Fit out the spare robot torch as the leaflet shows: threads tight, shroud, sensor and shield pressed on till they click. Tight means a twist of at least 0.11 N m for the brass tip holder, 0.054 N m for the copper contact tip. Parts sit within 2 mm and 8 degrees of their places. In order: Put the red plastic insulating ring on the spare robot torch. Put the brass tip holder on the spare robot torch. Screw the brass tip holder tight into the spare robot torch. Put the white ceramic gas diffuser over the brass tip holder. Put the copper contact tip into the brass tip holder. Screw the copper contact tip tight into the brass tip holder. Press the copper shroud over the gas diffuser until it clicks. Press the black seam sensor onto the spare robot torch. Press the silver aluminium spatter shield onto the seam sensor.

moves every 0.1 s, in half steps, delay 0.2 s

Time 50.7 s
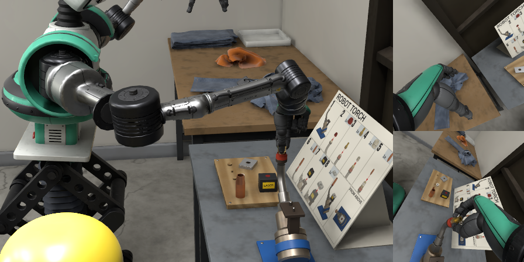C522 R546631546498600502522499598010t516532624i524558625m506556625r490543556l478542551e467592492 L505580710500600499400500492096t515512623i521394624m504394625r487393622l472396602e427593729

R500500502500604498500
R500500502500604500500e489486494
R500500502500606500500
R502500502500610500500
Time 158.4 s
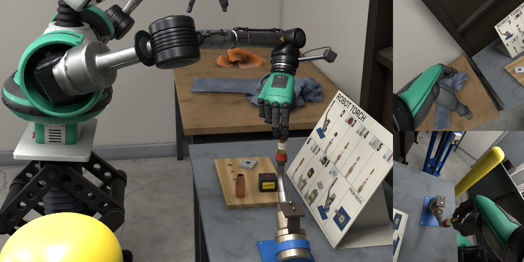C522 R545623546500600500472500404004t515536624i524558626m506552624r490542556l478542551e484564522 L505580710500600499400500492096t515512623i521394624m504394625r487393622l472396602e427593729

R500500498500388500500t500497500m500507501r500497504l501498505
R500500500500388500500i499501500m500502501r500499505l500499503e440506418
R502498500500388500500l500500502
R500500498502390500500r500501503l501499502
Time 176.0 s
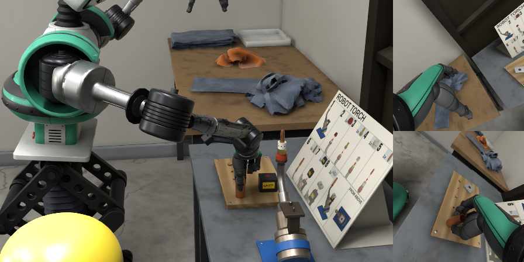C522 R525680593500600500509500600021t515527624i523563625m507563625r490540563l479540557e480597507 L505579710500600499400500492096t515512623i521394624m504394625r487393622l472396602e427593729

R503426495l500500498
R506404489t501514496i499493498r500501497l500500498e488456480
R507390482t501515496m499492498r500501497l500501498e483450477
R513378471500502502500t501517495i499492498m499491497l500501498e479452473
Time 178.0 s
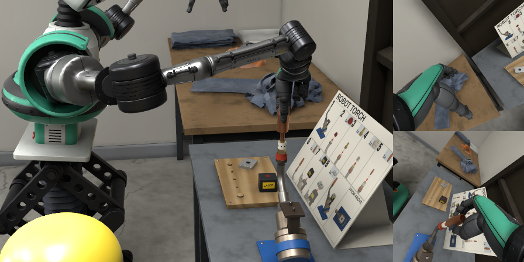C522 R546612545500600500512500599019t515528624i524563625m506562625r490542556l478542551e469577494 L505579710500600499400500492096t515512623i521394624m504394625r487393622l472396602e427593729

hold
hold
hold
R498500500503500495500
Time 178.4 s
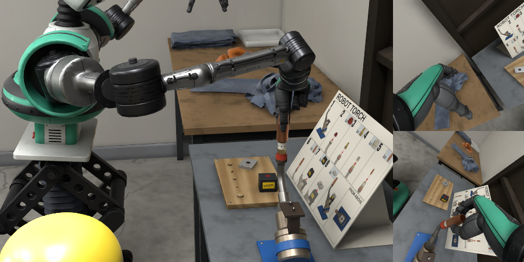C522 R545617545500600500512500599019t515528624i524563625m506562625r490542556l478542551e468578494 L505579710500600499400500492096t515512623i521394624m504394625r487393622l472396602e427593729

R498504502505500493500
R498504500
R498500500502500498500
hold
hold
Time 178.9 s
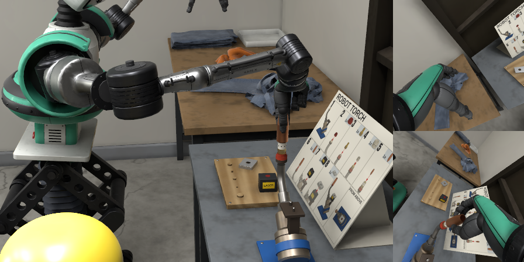C522 R545617546503600502512498599019t515528624i524563625m506562625r490542556l478542551e467579492 L505579710500600499400500492096t515512623i521394624m504394625r487393622l472396602e427593729

R500502500
R500504500t500516496m500491496r499501500
R500504500
R500504500
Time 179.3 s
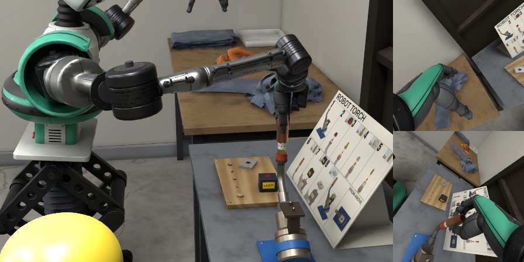C522 R545618546503600502512498599019t515528624i524563625m506562625r490542556l478542551e467579492 L505579710500600499400500492096t515512623i521394624m504394625r487393622l472396602e427593729

R498506500
R498506500
R500508500
R500512500
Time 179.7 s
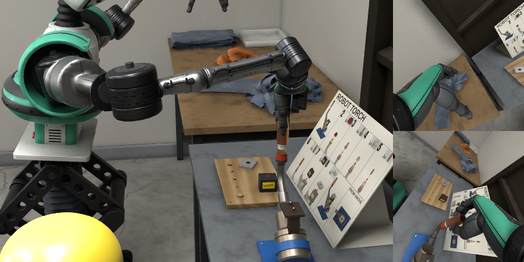C522 R545619546503600502512498599019t515528624i524562625m506562625r489543556l478542551e467580492 L505579710500600499400500492096t515512623i521394624m504394625r487393622l472396602e427593729

R500516500
R500518500
R500518500
R498518500
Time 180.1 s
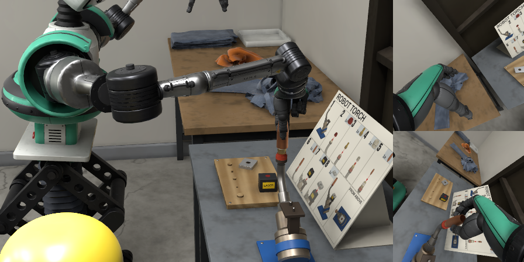C522 R545622546503600502512498599019t515528624i524562625m506562625r489543556l478542551e467581492 L505579710500600499400500492096t515512623i521394624m504394625r487393622l472396602e427593729

R498514500
R500510500
R500508498
R500508498
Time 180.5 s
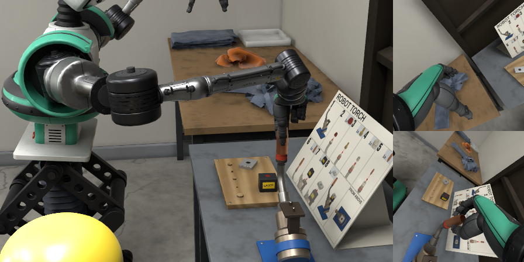C522 R545625546503600502512498599019t515528624i524562625m506562625r489543556l478542551e467582492 L505579710500600499400500492096t515512623i521394624m504394625r487393622l472396602e427593729

R500504500
hold
hold
Rt502520494i499491497m499489495
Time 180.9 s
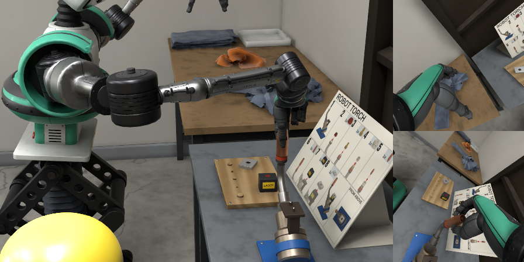C522 R545626546503600502512498599019t515527624i524562625m506562625r489543556l478542551e467582491 L505579710500600499400500492096t515512623i521394624m504394625r487393622l472396602e427593729

R500502500t503529489i498486495m499485492
R500504500t503530489
R500508500t503531488i497485494m500484492e500496500
R500514500e496494499
R500520500e500502500
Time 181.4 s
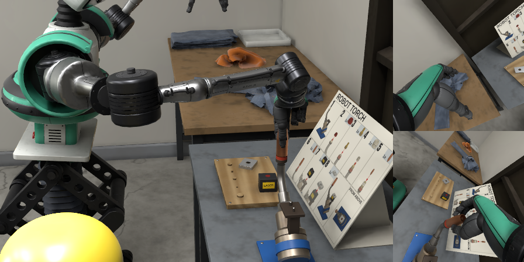C522 R545627546503600502512498599018t515528624i524562625m506561625r489543556l478542551e467582492 L505579710500600499400500492096t515512623i521394624m504394625r487393622l472396602e427593729

R500524500
R500528498
hold
Rt504533488i498486496m498486495
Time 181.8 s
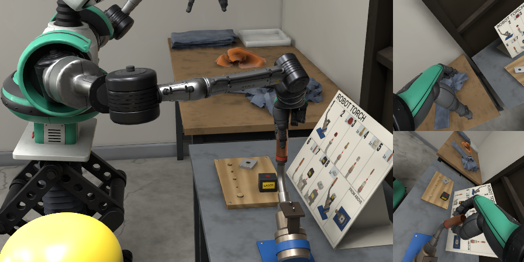C522 R545627546504600502512497599018t515527624i523560624m507561624r489543556l478542551e467582492 L504579710500600499400500492096t515512623i521394624m504394625r487393622l472396602e427593729

R500516498
R500508498
R502500498
R502496498
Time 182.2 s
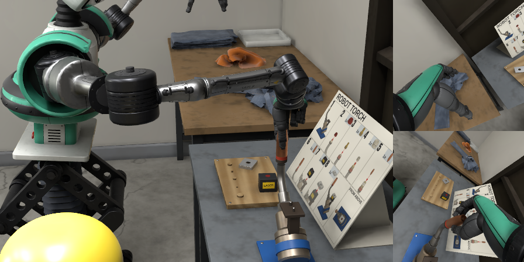C522 R545627546504600502512497599018t514527624i523560625m506560624r489543556l478542551e467582491 L504579710500600499400500492096t515512623i521394624m504394625r487393622l472396602e427593729

R500494498
R500494500i497485494m499485493
R500494500500500498500
hold
hold
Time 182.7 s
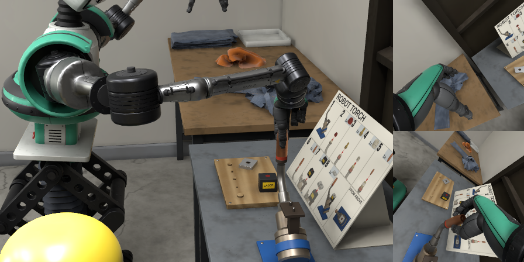C522 R545627546503600502512498599018t515528625i524561626m506561625r489543556l478542551e467582491 L505580710500600499400500492096t515512623i521394624m504394625r487393622l472396602e427593729

R500496500500498500500t502524492i499488496m501489495
R500494500500496500500t501508498i500496499m500496499
R500494500500494500500t500499500i500501500m500501500
R500492500500494500500t500499500m499501500
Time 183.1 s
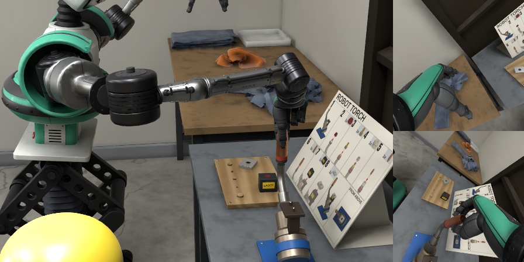C522 R545627546504600502512497599018t515528625i523561626m505561625r489543556l478542551e466582491 L505579710500600499400500492096t515512623i521394624m504394625r487393622l472396602e427593729

R500480500t499499500i499502500m500502500
R498464500t500498500i499502500m500502500
R499444504t500496500i499506500m500506500r500499501l500499501
R501434516498504500500t500492500i500511500m500511500r500498504l500500503e503474507
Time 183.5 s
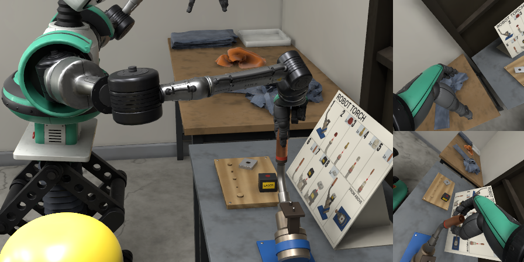C522 R546625546504600503508497600023t515525625i524564626m505562626r489543556l478542551e467582492 L505579710500600499400500492096t515512623i521394624m504394625r487393622l472396602e427593729

R502448553498516500500t500488500i501514500m501515500r500499503l500499504e508472511
R501478589498530502500t500486500i501516500m501517500r500499507l501497504e508478513
R499514614500550502500l501498504e508486511
R500538620500566500500t500495499l501499504e508486511
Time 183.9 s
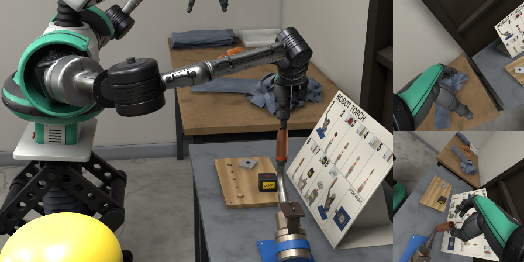C522 R546614550504600502512498599041t515518625i523574626m505573626r490541559l478541554e468577494 L505579710500600499400500492096t515512623i521394624m504394625r487393622l472396602e427593729

R500554610500574500500r500500502e511480516
R500558598500574500500m501501500r500500502e522472530
R500562587502576500500e528466541
R499568582502576500500e539476554
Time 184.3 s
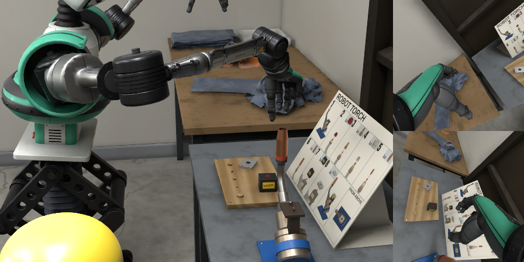C522 R546619572502600499551499586062t515508624i524585626m506585626r490541565l478539559e470574497 L505580710500600499400500492096t515512623i521394624m504394625r487393622l472396602e427593729

R500578577502576500500e551502564
R500596575500578500500
R501606569500574500500
R501610557502562500500
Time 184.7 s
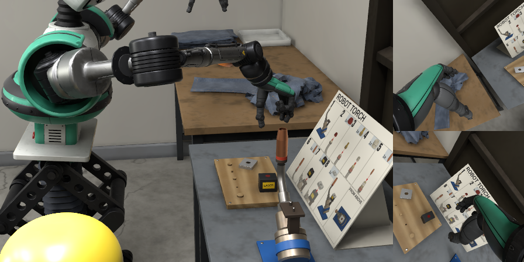C522 R545633589501600499587500549062t515508624i524585626m507586626r490541566l478539559e478570507 L505579710500600499400500492096t515512623i521394624m504394625r487393622l472396602e427593729

R500606541502546498500e541548578
R499598527500528498500l500500501e528544560
R499586514500514498500e518542543
R499572506e508534523
